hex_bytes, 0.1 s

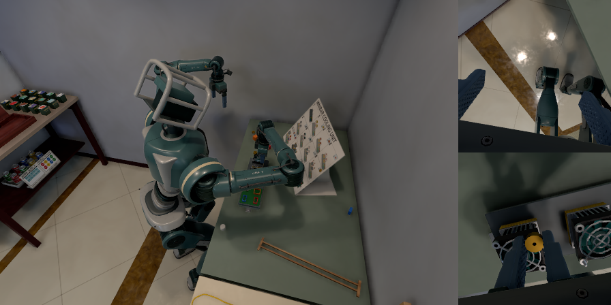R 152 907 890, 0 100 0, -26 0 -97, 20. L -73 730 1177, 0 100 0, 51 0 -86, 110. Base. Camera 1011, -2 69 72, 100 2 0

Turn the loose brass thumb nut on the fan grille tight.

7FF800800800819A9BFF4800800800800800800000800800800
